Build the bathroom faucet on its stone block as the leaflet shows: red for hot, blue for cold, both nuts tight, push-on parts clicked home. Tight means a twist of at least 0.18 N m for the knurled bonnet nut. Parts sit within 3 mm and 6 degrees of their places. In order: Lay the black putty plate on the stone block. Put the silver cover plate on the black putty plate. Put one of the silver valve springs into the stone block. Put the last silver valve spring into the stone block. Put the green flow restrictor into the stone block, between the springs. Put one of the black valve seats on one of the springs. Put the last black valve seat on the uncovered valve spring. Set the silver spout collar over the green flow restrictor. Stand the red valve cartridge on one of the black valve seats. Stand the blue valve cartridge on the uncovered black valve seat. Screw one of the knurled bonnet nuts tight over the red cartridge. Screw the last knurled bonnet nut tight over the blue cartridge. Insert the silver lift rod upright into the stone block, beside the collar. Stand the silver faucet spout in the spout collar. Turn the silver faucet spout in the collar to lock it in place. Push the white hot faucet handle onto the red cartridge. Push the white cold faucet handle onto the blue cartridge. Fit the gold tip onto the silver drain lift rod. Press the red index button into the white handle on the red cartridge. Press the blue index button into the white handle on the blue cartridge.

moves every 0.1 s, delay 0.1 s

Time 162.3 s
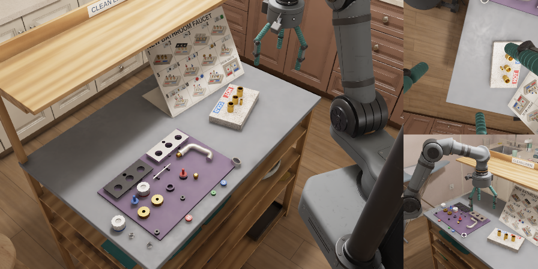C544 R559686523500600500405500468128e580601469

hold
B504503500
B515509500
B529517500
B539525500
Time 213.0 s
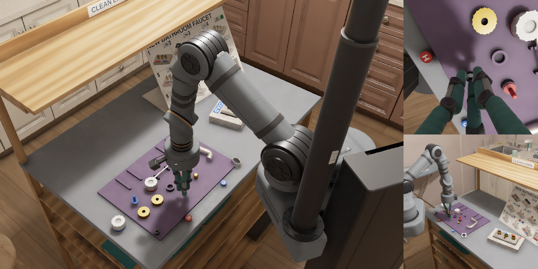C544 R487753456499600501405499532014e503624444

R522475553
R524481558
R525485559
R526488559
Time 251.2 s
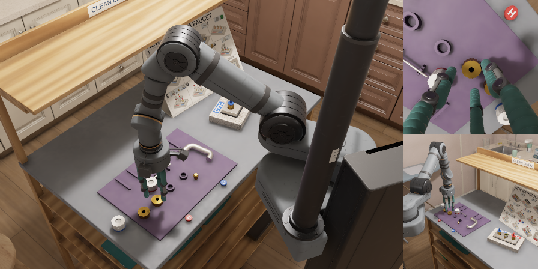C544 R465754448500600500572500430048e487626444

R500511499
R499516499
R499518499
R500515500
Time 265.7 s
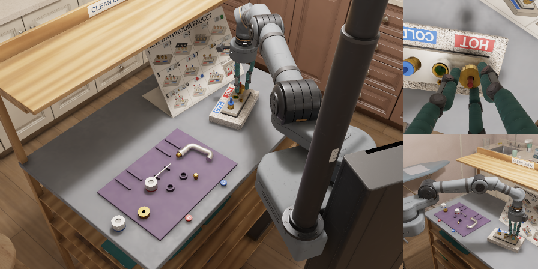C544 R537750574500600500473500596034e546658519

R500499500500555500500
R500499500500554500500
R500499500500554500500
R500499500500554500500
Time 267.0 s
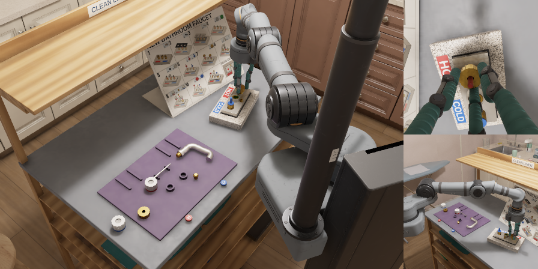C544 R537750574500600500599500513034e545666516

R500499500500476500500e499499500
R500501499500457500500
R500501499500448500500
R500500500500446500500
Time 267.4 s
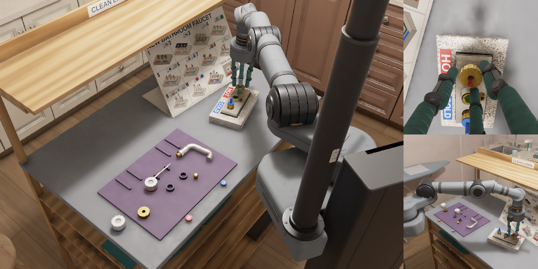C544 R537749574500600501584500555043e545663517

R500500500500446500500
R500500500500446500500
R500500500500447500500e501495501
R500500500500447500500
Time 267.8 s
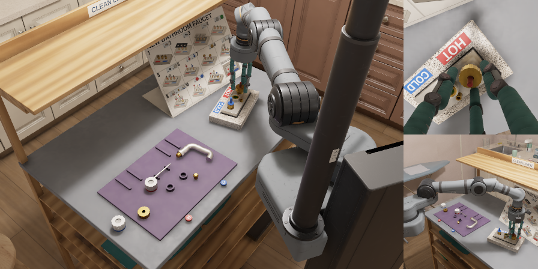C544 R537749574500600500528500596043e546660518

R500500500500446500500
R500500500500446500500
R500500500500446500500
R500500500500447500500
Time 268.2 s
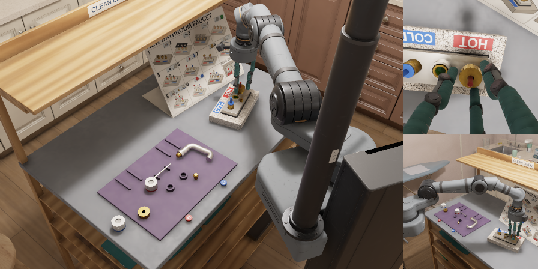C544 R537749574500600500442500581043e547656519

R500500499500447501500
R500500500500446501500
R501500500500446500500
R500499500500446500500
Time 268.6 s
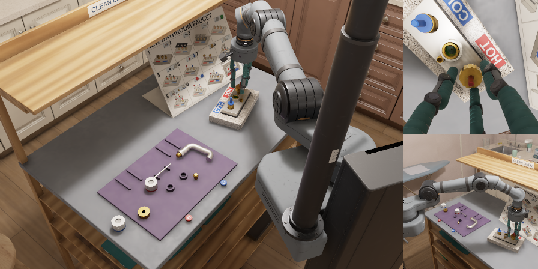C544 R537750574500600500403500524043e548653520

R500500500500447500500
R500500500500447500500
R500500500500446500500
R500500500500446500500e501498500
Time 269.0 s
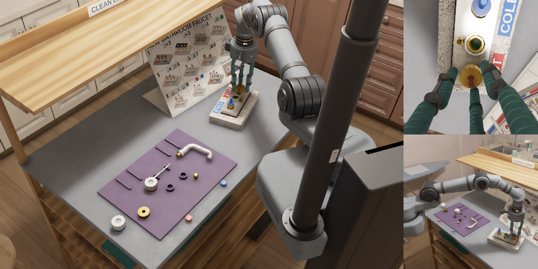C544 R537750574500600500415500447043e549650522

R500500500500447500500
R499500499500447500500
R500500500500446500500
R501500500500446500500
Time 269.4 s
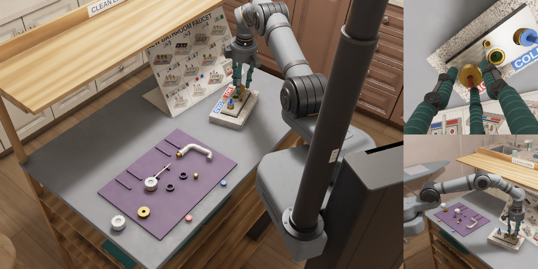C544 R537750574500600500490500401043e550649523

R501500501500447500500
R500500500500447500500
R500500500500446500500
R500500500500450500479
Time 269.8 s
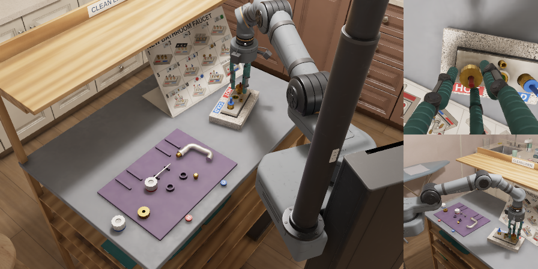C544 R537750574500600500556500417043e552648523

R500500500500467500500
R500500500500490500500
R500500500500519500500
R500500500500543500500
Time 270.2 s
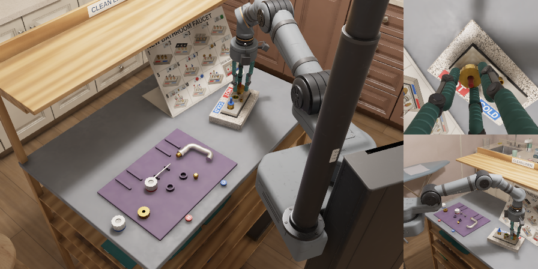C544 R537750574500600500587500450035e552648524

R500500500500553500500
R500500500500554500500
R500499500500554500500
R500499500500555500500
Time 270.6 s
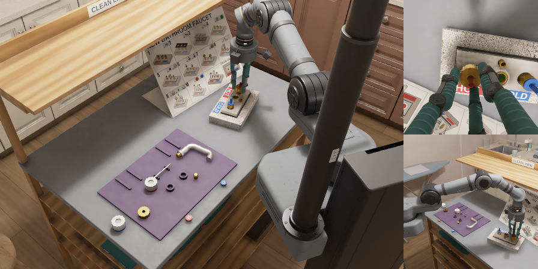C544 R537750574500600500537500407034e551648523

R500499500500555500500e494505497
R500499500500554500500
R500499500500554500500
R500499500500554500500
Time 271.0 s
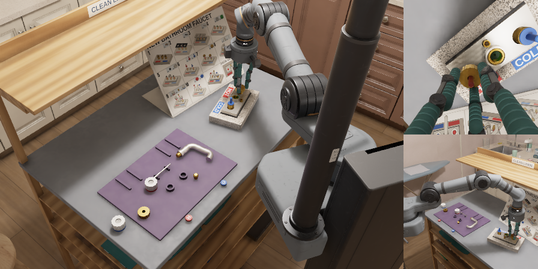C544 R537750574500600500458500409034e549650522

R500499500500554500500
R500499500500554500500
R500499500500554500500
R500499500500554500500
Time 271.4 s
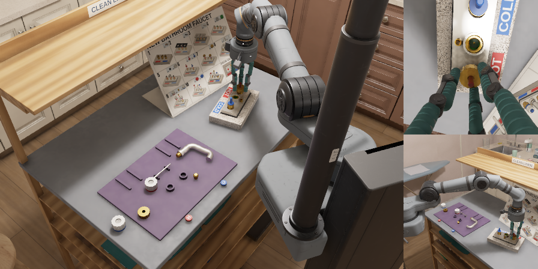C544 R537750574500600500402500478034e548652521

R500499500500554500500e497508497
R500499500500554500500
R500499500500554500500
R500499500500554501500
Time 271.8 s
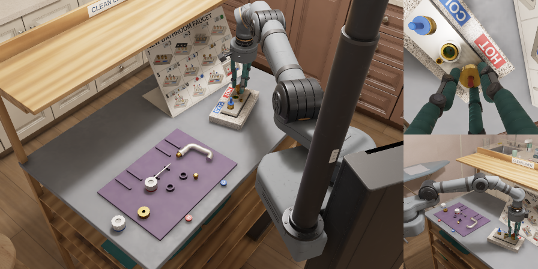C544 R537750574500600500417500555034e547655519

R500499500500555501500e498511496
R500499500500555500500
R500499500500554500500
R500499500500554501500
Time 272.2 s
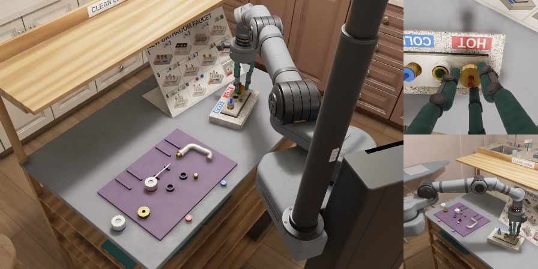C544 R537750574500600500474500597034e546658518

R500499500500554501500
R500498500500554500500
R500498500500554500500
R500498500500554501500
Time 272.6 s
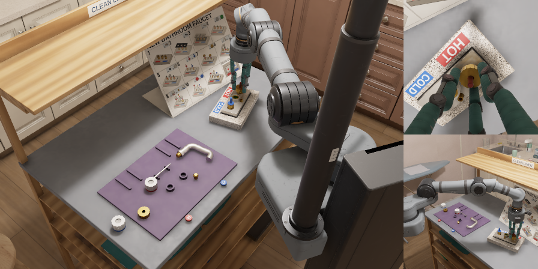C544 R537750574500600500560500580034e545663517

R500498500500554501500e500511498
R500498500500551500500
R500498500500532500500
hold
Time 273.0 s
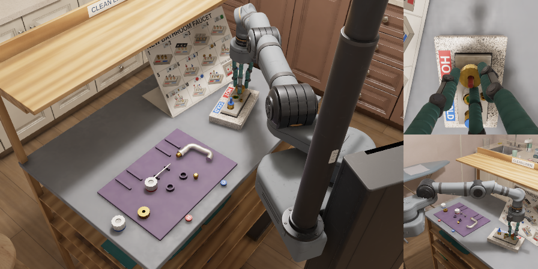C544 R537750574500600500597500523034e545666516

hold
R500498500500500500500
hold
R500498500500500501510
R500498500500499501509
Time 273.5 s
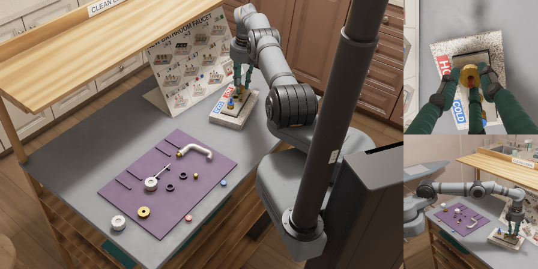C544 R537750574500600500599500514034e545667516

R500498500500494500500
R500501499500477500500
R500501499500460500500
R501500500500452500500
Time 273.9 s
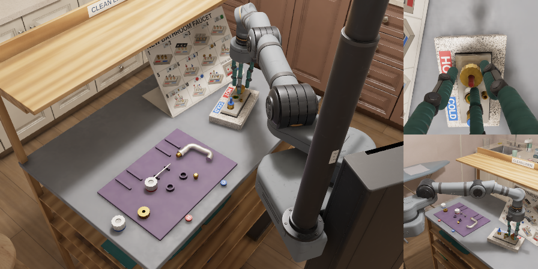C544 R537749574500600500593500536043e545665516

R501500500500451500500
R500501500500451500500
R499500500500450500500e500495501
R500500500500450500500
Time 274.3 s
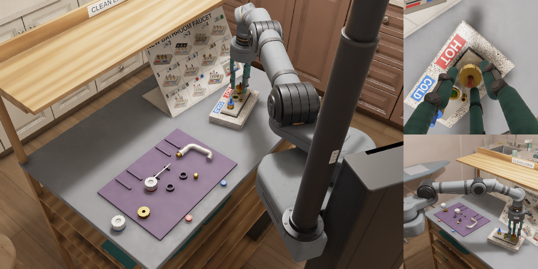C544 R537750574500600500545500589043e546661517

R500500500501451500500
R501500500500451500500
R500499500500450500500
R500500500500450501500
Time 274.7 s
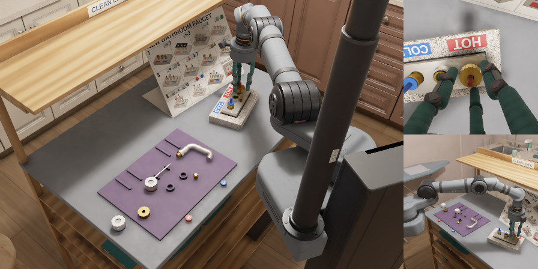C544 R537749574501600500472500596043e546658518

R500500500500451501500
R500500500500451500500
R500500500500451500500
R500500500500450500500
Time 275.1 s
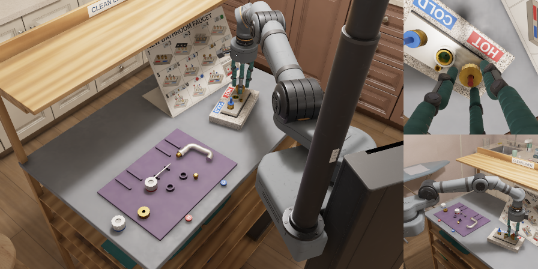C544 R537750574500600500414500552043e547655520

R500500500500453500479e501497501
R500499500500470500500
R500500500500491500500
R500500500500517500500
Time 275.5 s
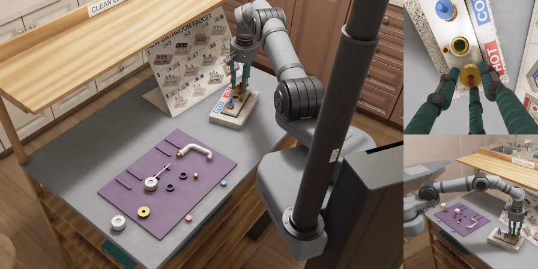C544 R537749574500600500400500500036e548653520

R500500500500539500500
R500500500500549500500
R500500500500550500500
R500500500500549500500
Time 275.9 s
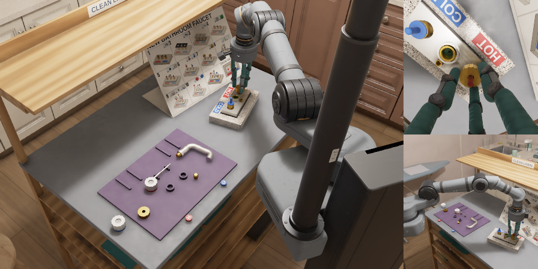C544 R537749574500600500415500553035e547654520

R500500500500549500500
R500500500500549500500e498508495
R500500500500550500500
R500500500500550500500
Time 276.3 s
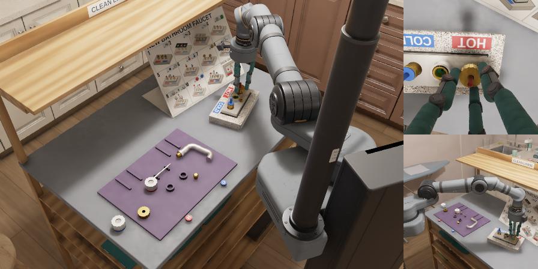C544 R537750574500600500473500596035e546657518

R500500500500549500500
R500500500500549500500
R500500500500547500500
R500500500500531500500e499508498
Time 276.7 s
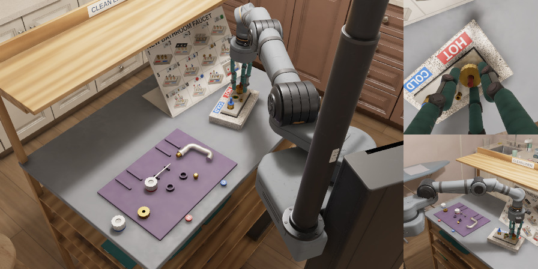C544 R537750574500600500543500590035e546660518

hold
R500500500500504500500
hold
hold
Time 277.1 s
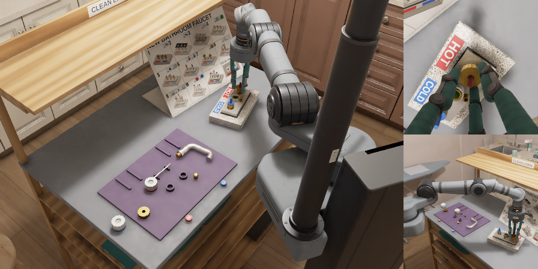C544 R537750574500600500559500581034e546662517

R500500500500514500500
R500500500500525500500
R500500500500519500500
R500500500500508500500
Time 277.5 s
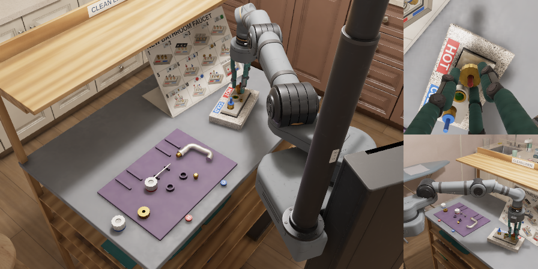C544 R537750574500600500574500567034e546663517

hold
hold
R500500500500502500510
R500500500500502500509
hold
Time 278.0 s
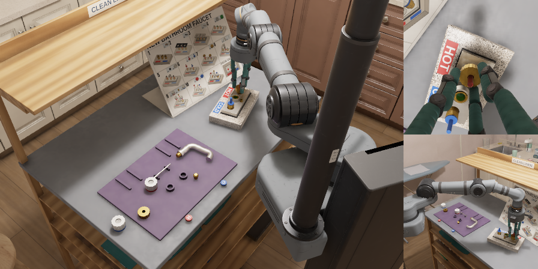C544 R537750574500600500576500565035e546663517

R500500500
R500498500
R500492500
R499483499500498500500
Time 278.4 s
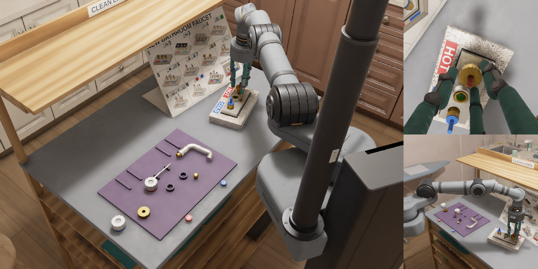C544 R537749574500600500577500564043e546663517

R497470495500491500500
R493461487500482500500
R483463471500471500500
R474471456500462499505
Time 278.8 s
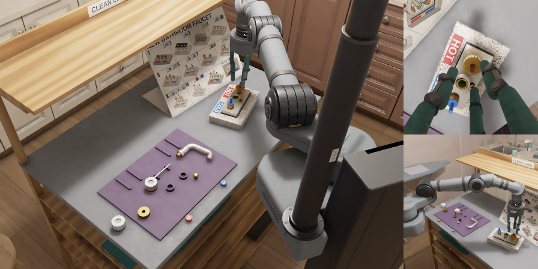C544 R535736570499600501564500577043e542649510

R468479447500457499500
R467486444499456499500
R468491444499457499500e478476455
R467494444499457499500
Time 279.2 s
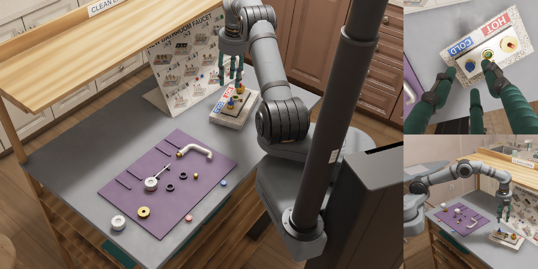C544 R523728551499600501514499599048e535637495

R467496443499456499500
R467498443499457499500
R467500445499457499500
R467502445499457500500
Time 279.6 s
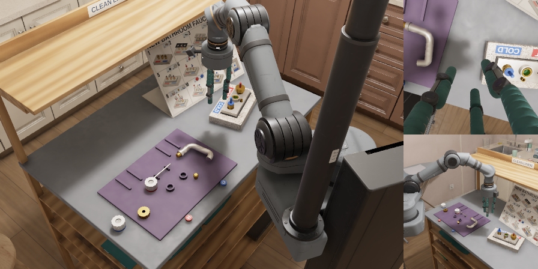C544 R509726527500600501451499587048e526628475

R467503445499458500500
R468504444499458499500
R467505444499457500500e484495465
R467506445499457500500
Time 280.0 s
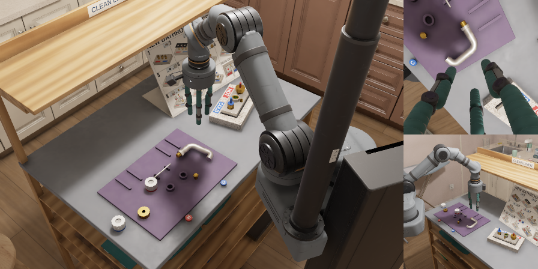C544 R495727503500600501409500541048e519622458

R468508445499458500500e482494471
R468509446500458500500e479491475
R468511446500458500500e478494475
R468513446499457500500e478499475
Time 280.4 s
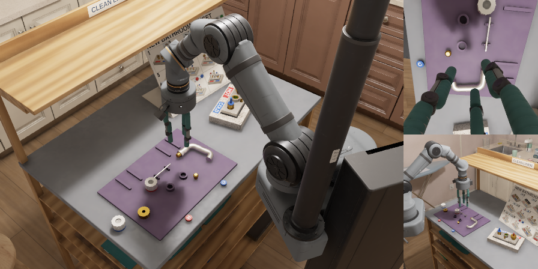C544 R481730479500600501403500477048e511619445

R468515446499457500500e476504476
R468518447499458500500e475507476
R469522449499458501500e474511478
R471526452499459501500e476515477
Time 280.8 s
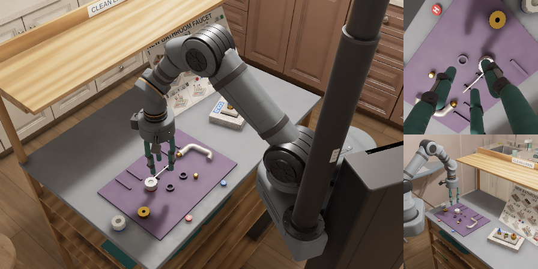C544 R467737456501600500436501423048e501621434

R476529459499463501500
R481531469500467501500
R489527482500476501500
R495520493499485501500
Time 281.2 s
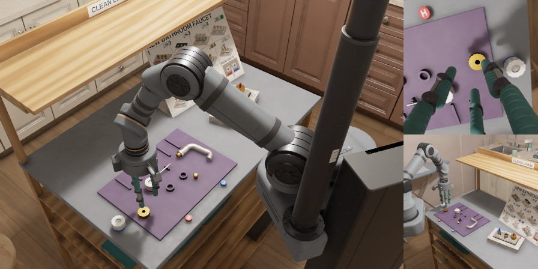C544 R456751436501600501493501400048e489631424

R498510499499493501500
hold
hold
R501505501
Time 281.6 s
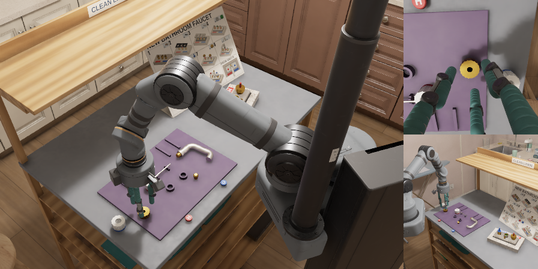C544 R455755436500600500503500400048e488633425

R501511501
R500516502
R499518501
R500515500
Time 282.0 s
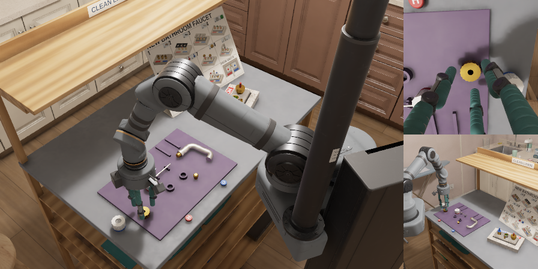C544 R455760436500600500502500400048e486638426

R500510500500500500474
R500505500
hold
hold
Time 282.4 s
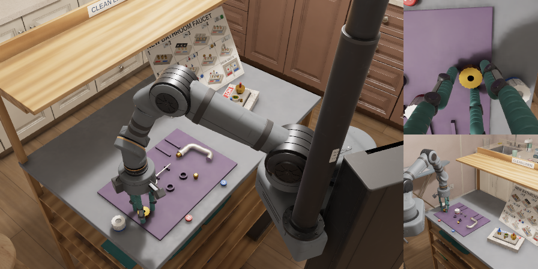C544 R455764436500600500502500400040e485640426

R500500500
hold
hold
R500491500
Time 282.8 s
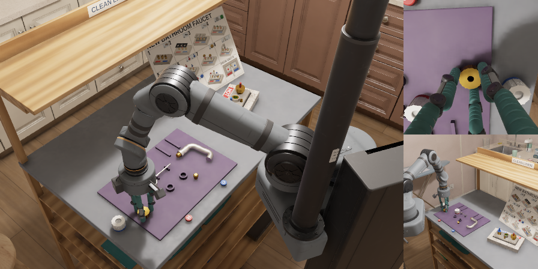C544 R455764436500600500502500400034e485640426

R501481502500498500500
R507471512500493500500
R515465524500488500500
R524466538500485500500
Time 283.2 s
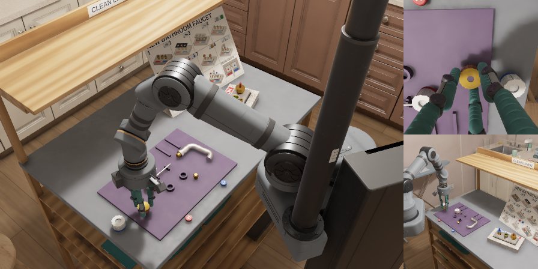C544 R456756438500600500507500400034e487633427

R530472548500483499500
R533478553500482499500e524481534
R534483554500482499500e524486535
R535486555500482499500
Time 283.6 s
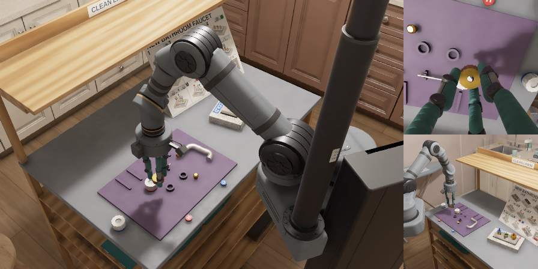C544 R468744457499600500531500405034e498622439

R535488556500482499500
R535491556500482499500
R535492556500482500500
R535493556501482500500
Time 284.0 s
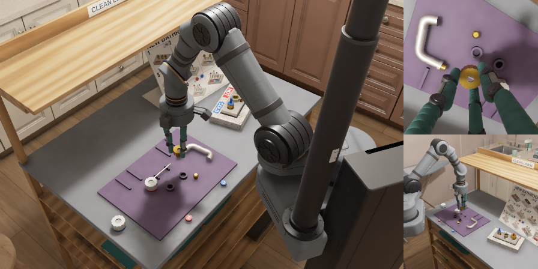C544 R485738484500600499558500419034e511617460

R535494556501482500500
R536496556501482500500
R535496557500482500500
R535497557500482500500e524509535
